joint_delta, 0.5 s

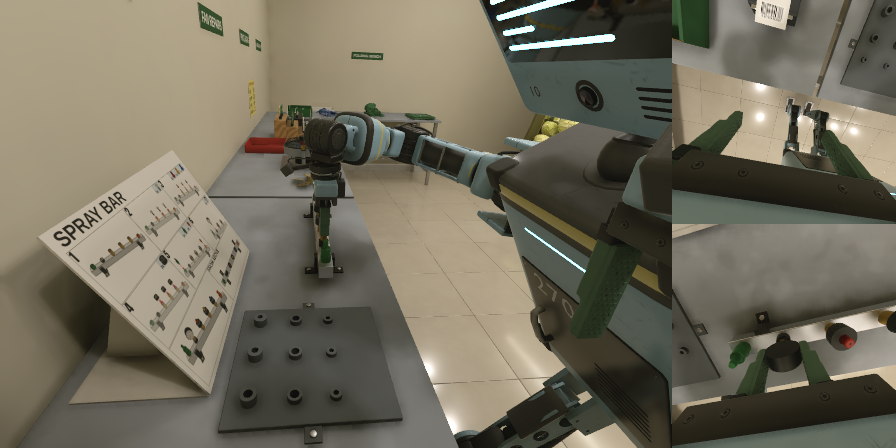R joints 127 67 -86 110 96 -99 43, 466 -362 964, -1 0 -100, 0 -100 0, 42. L joints 154 56 -76 124 132 -112 79, 316 245 1147, 0 0 -100, 0 -100 0, 110. Torso joints 368. Base. Camera 521 351 1303, -11 -90 -42, -99 10 4

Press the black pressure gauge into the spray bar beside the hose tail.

R487502496502489514498490 L499498499498498500499500 B500500500
